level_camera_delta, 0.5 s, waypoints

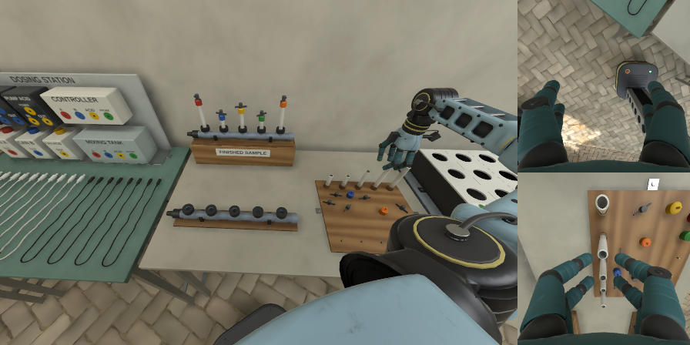R 461 432 454, 0 100 0, -4 0 -100, 28, tips 19 -22 131, 19 22 131, -19 22 131, -19 -22 131. L -463 322 -23, 0 100 0, 87 0 49, 112, tips 19 66 131, 19 -66 131, -19 -66 131, -19 66 131. Base. Head -29 47. Camera 1391, 0 73 68, 100 0 0

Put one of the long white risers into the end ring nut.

R499580500500500500499i500500500m500500500r500500500 L500500500500500500500 B500500500 E500500
